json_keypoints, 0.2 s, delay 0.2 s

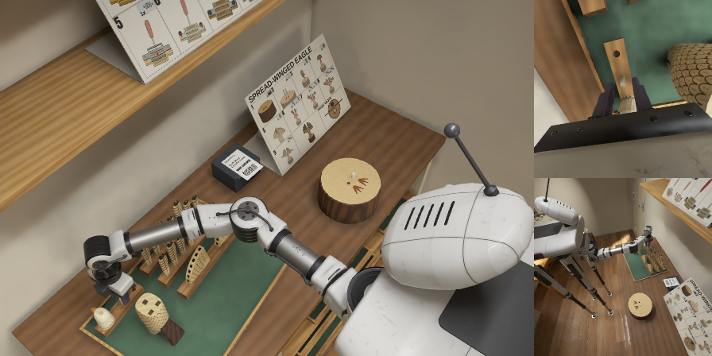R 835 248 921, 0 1 -100, -99 -11 0, 30. Base. Camera 118 504 2209, 39 -49 -78, -79 -61 -1
{"arm": {"points": [834.3, 246.7, 1041.4, 859.8, 250.4, 921.5, 809.7, 244.7, 921.3]}, "base": [0.0, 0.0, 0.000]}

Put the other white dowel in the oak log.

{"arm": {"points": [835.4, 246.3, 1025.3, 846.0, 248.7, 905.4, 825.7, 246.5, 905.3]}, "base": [0.0, -0.1, 0.000]}
